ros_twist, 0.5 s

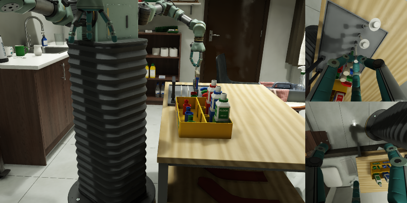R 338 -344 438, 0 0 -100, 0 100 0, 142, tips 0 -82 147, 71 41 147, -71 41 147. L 172 634 193, 0 0 -100, -2 100 0, 9, tips 0 11 147, 12 -7 147, -12 -7 148. Base. Camera 1130 -933 525, -62 72 -31, 75 66 1

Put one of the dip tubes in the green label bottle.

right_twist: {linear: {x: 0.000, y: 0.001, z: 0.000}, angular: {x: 0.00, y: 0.00, z: 0.00}}
right_gripper: {position: 0.142}
right_thumb: {thumb_x: 0.000, thumb_y: 0.000, thumb_z: 0.000}
right_index: {index_x: 0.000, index_y: 0.000, index_z: 0.000}
right_middle: {middle_x: 0.000, middle_y: 0.000, middle_z: 0.000}
left_twist: {linear: {x: 0.000, y: 0.002, z: 0.109}, angular: {x: 0.00, y: 0.00, z: 0.00}}
left_gripper: {position: 0.000}
left_thumb: {thumb_x: 0.000, thumb_y: -0.002, thumb_z: -0.001}
left_index: {index_x: -0.002, index_y: 0.000, index_z: -0.003}
left_middle: {middle_x: 0.003, middle_y: 0.001, middle_z: 0.000}
cmd_vel: {linear: {x: 0.000, y: 0.000}, angular: {z: 0.000}}
